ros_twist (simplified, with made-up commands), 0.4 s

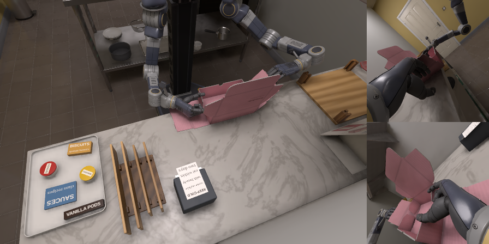R 545 -112 896, 2 100 3, 100 -2 0, 48, tips 19 4 125, 17 90 126, 6 44 72, -10 41 64, -21 39 57. L 517 241 882, 9 -52 -85, 8 85 -51, 43, tips 15 -18 125, 21 -76 125, 4 -76 125, -13 -77 122, -28 -79 109. Base. Camera 1029 -406 1567, -52 20 -83, 33 94 3

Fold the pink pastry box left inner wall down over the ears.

right_twist: {linear: {x: 0.000, y: 0.000, z: 0.000}, angular: {x: 0.00, y: 0.00, z: 0.00}}
right_gripper: {position: 0.052}
right_thumb: {thumb_x: 0.000, thumb_y: -0.003, thumb_z: 0.000}
right_index: {index_x: 0.000, index_y: 0.000, index_z: 0.000}
right_middle: {middle_x: 0.000, middle_y: 0.000, middle_z: 0.003}
right_ring: {ring_x: 0.000, ring_y: 0.000, ring_z: 0.002}
right_little: {little_x: 0.002, little_y: -0.002, little_z: 0.003}
left_twist: {linear: {x: -0.006, y: -0.107, z: 0.021}, angular: {x: -0.01, y: 0.08, z: 0.00}}
left_gripper: {position: 0.044}
left_thumb: {thumb_x: 0.000, thumb_y: 0.000, thumb_z: 0.000}
left_index: {index_x: 0.000, index_y: 0.000, index_z: 0.000}
left_middle: {middle_x: 0.000, middle_y: 0.000, middle_z: 0.000}
left_ring: {ring_x: 0.000, ring_y: 0.000, ring_z: 0.000}
left_little: {little_x: 0.000, little_y: 0.000, little_z: 0.000}
cmd_vel: {linear: {x: 0.000, y: 0.000}, angular: {z: 0.000}}
